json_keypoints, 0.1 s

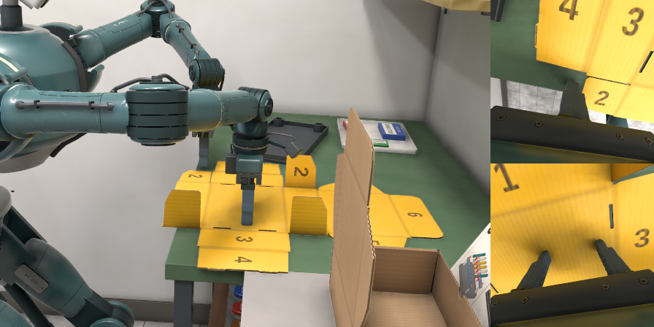R 479 -41 815, 1 0 -100, 1 -100 0, 74. L 369 225 820, 1 0 -100, 0 -100 0, 0. Base. Camera 486 -1195 1293, -1 95 -32, 100 3 5
{"right": {"points": [477.1, -41.0, 934.7, 477.9, 6.3, 814.8, 479.1, -88.1, 814.7]}, "left": {"points": [368.5, 225.7, 939.7, 369.3, 215.2, 819.8, 369.2, 235.2, 819.7]}, "base": [0.0, 0.0, 0.000]}

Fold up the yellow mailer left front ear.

{"right": {"points": [477.1, -42.4, 912.9, 476.8, 5.2, 793.2, 478.1, -88.7, 792.6]}, "left": {"points": [367.2, 227.4, 928.8, 367.1, 216.9, 808.8, 367.0, 237.8, 808.8]}, "base": [0.0, -0.1, 0.000]}
